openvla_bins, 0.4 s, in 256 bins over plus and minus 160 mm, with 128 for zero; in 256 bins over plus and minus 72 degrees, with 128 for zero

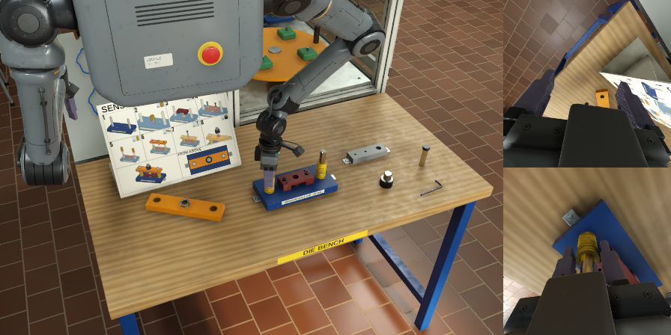R 56 34 1616, 0 76 65, 14 -64 75, 39. L -551 -126 1474, 1 77 64, 56 -53 63, 94. Base. Camera 1144, 0 -77 -64

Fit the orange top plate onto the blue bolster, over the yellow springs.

128 99 104 128 128 128 104 128 128 128 128 128 128 255 128 128 128
